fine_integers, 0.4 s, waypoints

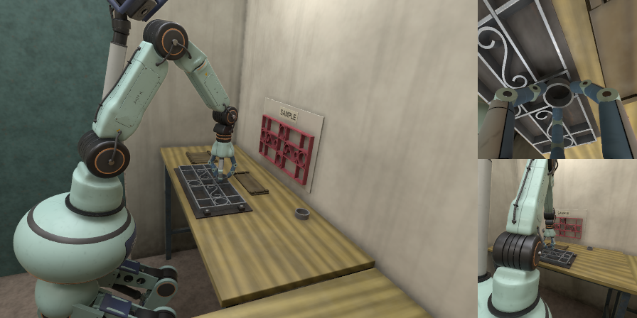R 349 208 48, 0 -1 -100, 74 -67 0, 42, tips 0 -27 146, 26 15 146, -26 15 146. Base. Camera 209 -833 507, 18 92 -34, 98 -17 8
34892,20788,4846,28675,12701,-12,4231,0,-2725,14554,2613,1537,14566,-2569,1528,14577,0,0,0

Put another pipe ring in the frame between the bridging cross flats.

34925,20757,4196,28676,12698,-5,2744,0,-392,13521,-447,-222,12820,530,-74,12877,-26,14,0
